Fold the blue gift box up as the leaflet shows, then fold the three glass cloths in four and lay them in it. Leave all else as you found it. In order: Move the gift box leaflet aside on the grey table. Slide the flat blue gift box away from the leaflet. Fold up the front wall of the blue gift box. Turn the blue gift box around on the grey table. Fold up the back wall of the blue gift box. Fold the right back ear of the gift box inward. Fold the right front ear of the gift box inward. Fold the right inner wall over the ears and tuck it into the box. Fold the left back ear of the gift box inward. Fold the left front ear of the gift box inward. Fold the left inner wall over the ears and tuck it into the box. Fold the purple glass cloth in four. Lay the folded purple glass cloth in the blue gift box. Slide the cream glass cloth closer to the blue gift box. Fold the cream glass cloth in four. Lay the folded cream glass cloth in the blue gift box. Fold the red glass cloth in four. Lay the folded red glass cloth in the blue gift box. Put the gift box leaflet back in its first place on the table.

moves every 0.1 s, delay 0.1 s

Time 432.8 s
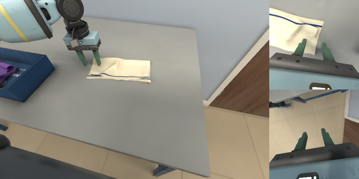C552 R585559287500600500525500597046e629523227 L452590353504600500400504507049e390537304 E514552

L500505500
hold
L500500500
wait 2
L500502500
L500503500
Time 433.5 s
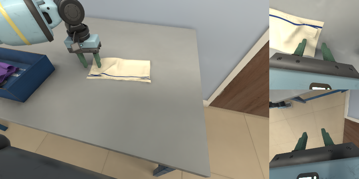C552 R585559288500600500525500597046e629523227 L452592353504600500400504507049e390538304 E514552

L500504500
L501504500
L502504500
L503503500500500500493
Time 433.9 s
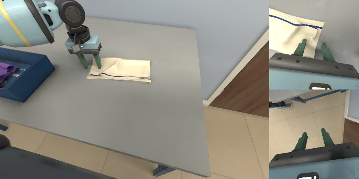C552 R585559288500600500525500597046e629523227 L452593353504600500400504507049e390539304 E514552

L504504500
L506503500500500499492
L507503500
L506503499500500499493
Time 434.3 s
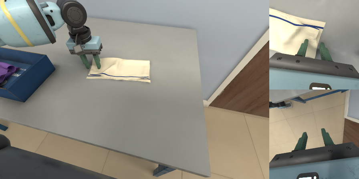C552 R585559288500600500525500597046e629523227 L453594353503600500400503507037e391539305 E514552

L506503499
L505503500499500499493
L505503500
L503503500500500499494
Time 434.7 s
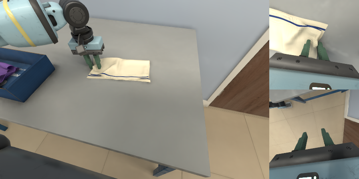C552 R585559288500600500525500597046e629523227 L455594353504600500400504507023e392539305 E514552

L503504499
L503504499500500500494
L504504500
L503504500499500500496
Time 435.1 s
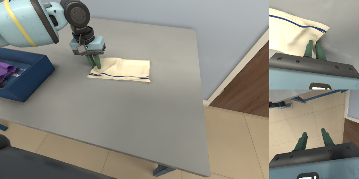C552 R585559288500600500525500597046e629523227 L456594353505600500400505507011e393539305 E514552

L503504500
L503504500500500500495
L502504500500500501495
hold
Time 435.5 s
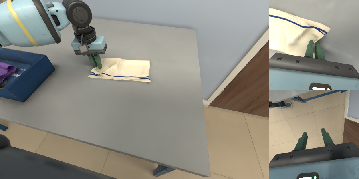C552 R585559288500600500525500597046e629523227 L458594353505600500400505507009e394539306 E514552

hold
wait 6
L501500500
L501498499
L502494499
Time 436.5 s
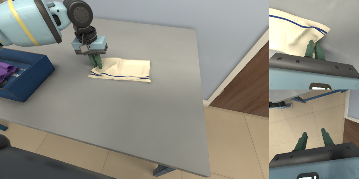C552 R585559287500600500525500597046e629523227 L458593353504600500400504507009e394539306 E514552

L502490500500501500500
L503489500
L504490500
L505490499500500501500
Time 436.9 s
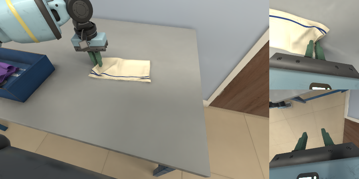C552 R585559288500600500525500597046e629523227 L459589352504600500400504508009e395538306 E514552

L505490499500500502500
L505490500500500502500
L504491500500500502500
L504493499
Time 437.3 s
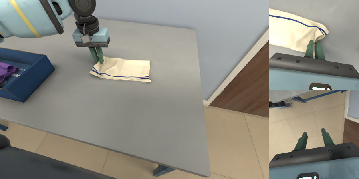C552 R585559288500600500525500597046e629523227 L461585352501600500400501508009e397536307 E514552

L503495499500500501500
hold
hold
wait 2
L503497500500500502500
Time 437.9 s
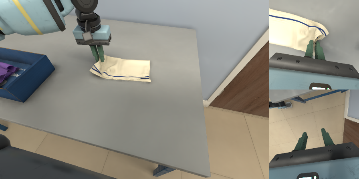C552 R585559288500600500525500597046e629523227 L462583352500600500400500508009e399535308 E514552

L506494499500500504500
L509491499501501507500
L510489499501501509500
L512488498501501509500
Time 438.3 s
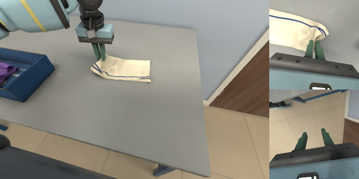C552 R585559288500600500525500597046e629523227 L464581352494600500401494509009e403533309 E514552

L513488498500501509500
L514490498500501509500e525486504
L514491498501500509500e525484503
Re500501500 L515493498501500508500e526483502
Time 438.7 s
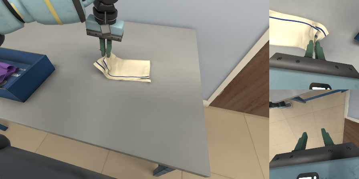C552 R585559288500600500525500597046e629523227 L470576351480598501402480510009e414528312 E514552

L516495498500501508500e528482500
L516495498501500508500e529482499
L517497497501500508500e530485498
L517498498501500508500e531487497
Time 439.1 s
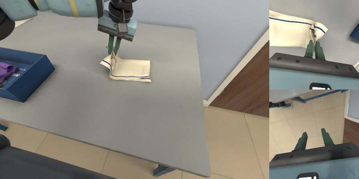C552 R585558288500600500525500597046e629523227 L476573350468595503406468509009e426520312 E514552

L516499498501500507500e530495499
L516501498500500507500e528500498
L516505498500500507500e530498496
L517505498501501506500e529497495
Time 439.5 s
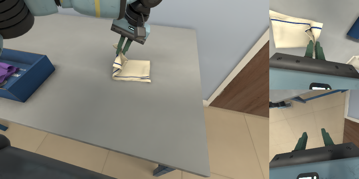C552 R585559288500600500525500597046e629523227 L484573349457590504410457509009e439517311 E514552

L516505498501501506500e527501495
L516507497500500506500e527506495
L516508498500500505500
L515508498500500505500
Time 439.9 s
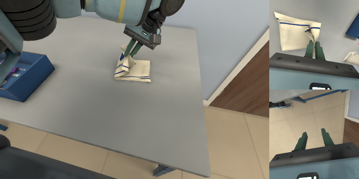C552 R585558287500600500525500597046e629523227 L491574348449586505415449509009e452517308 E514552

L514508498501500504500
L514510498501500503500
L514512499500500503500
L513513499
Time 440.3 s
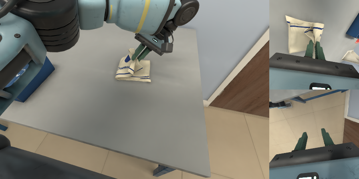C552 R585558287500600500525500597046e629523227 L497578347444582506418443508009e462522306 E514552

L512514498500500501500
R500500500 L511515498
L511515499
L508512500
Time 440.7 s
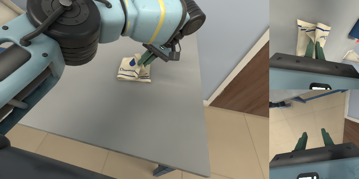C552 R585558287500600500525500597046e629523227 L503584347442581505419442508009e470528304 E514552

L505508499
L502504499
hold
hold
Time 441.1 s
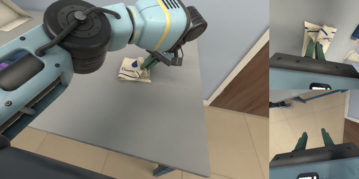C552 R585558287500600500525500597046e629523227 L505588346442581506419442508009e473532302 E514552

hold
L500499500500500500510
L500499500500500500519
L500498500
L500498500500500500510
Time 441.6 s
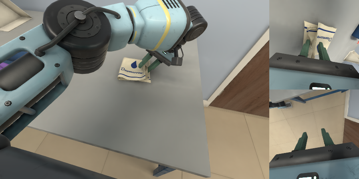C552 R585558287500600500525500597046e629523227 L505588346442581506419442508028e473531302 E514552

L500498500
L500498500
hold
hold
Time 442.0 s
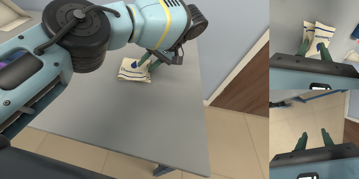C552 R585558287500600500525500597046e629523227 L505587346442581506419442508038e473531302 E514552

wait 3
L503500500500500498500
L507499499499500494503
L510498499499500490500
L511496499499500488503
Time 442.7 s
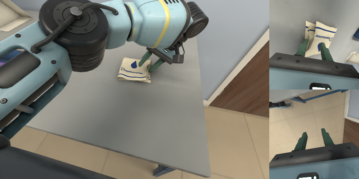C552 R585558287500600500525500597046e629523227 L507586346447585505416447509041e472530303 E514552

L510492499499500488500e486488505
L508487499499500488505e482485505
L504482499499500487500e476483508
L499480500499500488503e474485508
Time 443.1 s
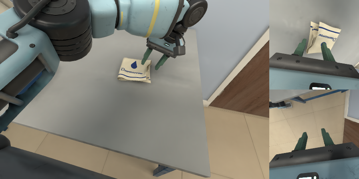C552 R585559288500600500525500597046e629523227 L511583346463593504408463510049e466526305 E514552

L493481501499500489500e469485507
L487487501499500491500
L482491502499500492500
L480493503499500493505
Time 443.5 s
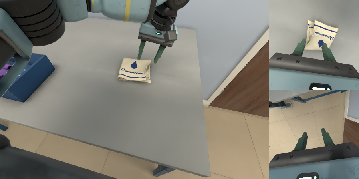C552 R585559288500600500525500597046e629523227 L507576346478598502403478510052e452520309 E514552

L479495503499500494500
L479495503500501494500
L479495503500501493500
L479497503499500493504e470498501
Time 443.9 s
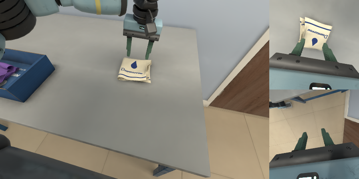C552 R585559288500600500525500597046e629523227 L498573347488599502401488511057e437518311 E514552

L479500502499500494500
L479503502499500494500
L479506502499500494500
L481507501499500494500
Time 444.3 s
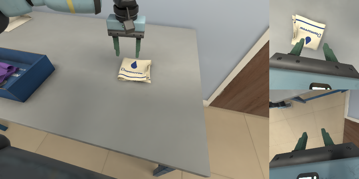C552 R585559288500600500525500597046e629523227 L489574348498600500401498511061e424519311 E514552

L485505501500500496500
L489503501500500497500
hold
L499501500
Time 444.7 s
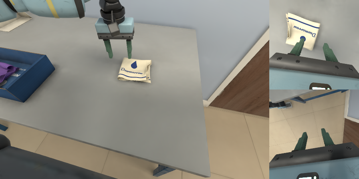C552 R585559288500600500525500597046e629523227 L483576349504600499401505512061e414521311 E514552

hold
L500500500
L500501500
L500504500
L502508501500501500500
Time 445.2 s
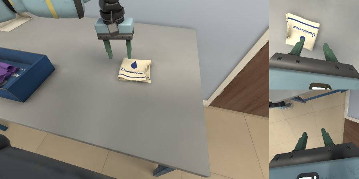C552 R585559288500600500525500597046e629523227 L483576348504600499401504512061e413522311 E514552

L503512502
L503516502500502500500e505503502
L503517501500502501500e504505502
L503516501e504507502
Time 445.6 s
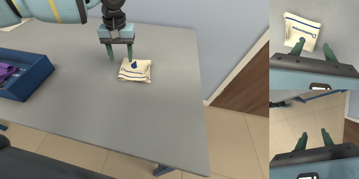C552 R585559288500600500525500597046e629523227 L484582349504600499401504513061e415523311 E514552

L503517501500501500500e503508502
L502517501
L502514500
L501508500
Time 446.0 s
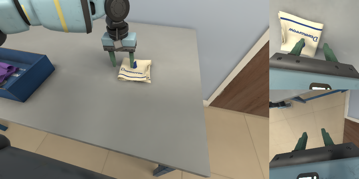C552 R585559287500600500525500597046e629523227 L485589349504600499401504515061e416527312 E514552

L501504500
hold
L500500500
hold
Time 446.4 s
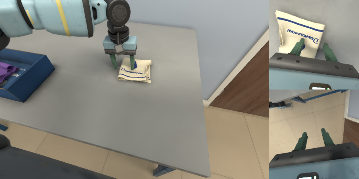C552 R585559288500600500525500597046e629523227 L485591349504600499401504515061e416528312 E514552

hold
L500502500
L500503500
L500504500
L500504500
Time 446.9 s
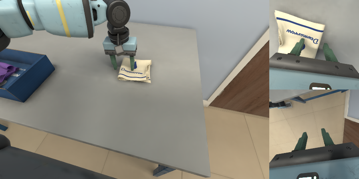C552 R585559288500600500525500597046e629523227 L485592349504600499401504515061e416528312 E514552

L500504500
L500504500
L502504500
L503505499500500500495
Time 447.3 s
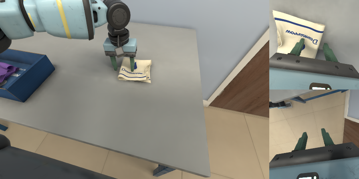C552 R585559288500600500525500597046e629523227 L485593350504600500401504515061e416529313 E514552

L504504499
L505504499499500500493
L505504499
L503504499500500500495
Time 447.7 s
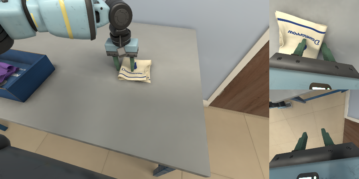C552 R585559288500600500525500597046e629523227 L487593349504600500401504515050e417529313 E514552

L503504499
L502504499499500500494
L503504499
L503505499500500501494
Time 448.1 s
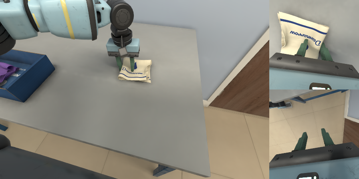C552 R585559288500600500525500597046e629523227 L488593349505600499401505515039e418529313 E514552

L503505499
L502504499499500501494
L503505499
L503505499500500501494
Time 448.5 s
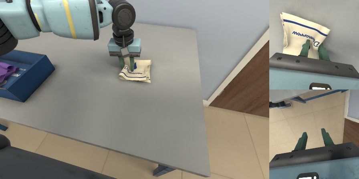C552 R585559288500600500525500597046e629523227 L490593349504600499401504515027e419529313 E514552

L503504498
L503505498499501501493
L503505499
L502505499499500500495
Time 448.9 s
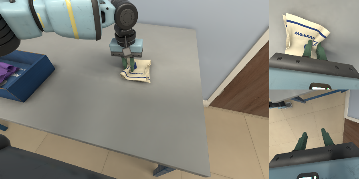C552 R585559288500600500525500597046e629523227 L491593349504600500401504515016e421529313 E514552

L503505499
L503505499500500501495
L504504499
L503504499499500500495
